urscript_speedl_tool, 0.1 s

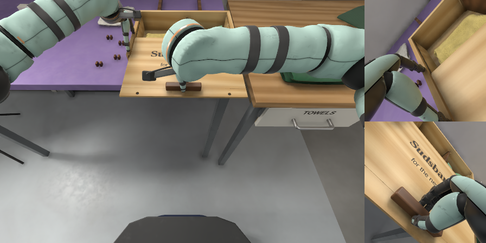R 3 345 329, 1 100 0, 1 0 100, 13, tips 12 25 104, 17 50 105, 3 51 105. L -178 342 534, 0 100 1, 4 1 -100, 81, tips 13 12 102, 18 -88 104, 3 -113 99. Base. Head 0 45. Camera 435, 0 86 52, 100 0 0

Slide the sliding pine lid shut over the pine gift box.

speedl(in_tool([0.002, 0.032, -0.008, 0.00, 0.00, 0.00]), a=5) # right
rq_move(254) # right
set_thumb([0.000, 0.000, 0.000]) # right
set_index([0.000, 0.000, 0.000]) # right
set_middle([0.000, 0.000, 0.000]) # right
speedl(in_tool([0.000, 0.000, 0.000, 0.00, 0.00, 0.00]), a=5) # left
rq_move(0) # left
set_thumb([0.000, 0.000, 0.000]) # left
set_index([0.000, 0.000, 0.000]) # left
set_middle([0.000, 0.000, 0.000]) # left
set_base([0.000, 0.000, 0.00])
set_head([0.00, 0.00])
